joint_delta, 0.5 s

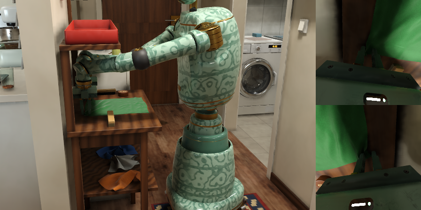R joints 66 -10 -14 41 145 119 65, 634 -99 800, 0 1 -100, 100 2 0, 20. L joints 85 8 -88 43 108 -95 -26, 636 120 800, 0 0 -100, -100 -1 0, 21. Torso joints 269. Base. Camera 567 1635 1324, -17 -93 -31, -98 18 0

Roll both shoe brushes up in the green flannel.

R507511478547482577468505 L523524506552518466536509 B500500500
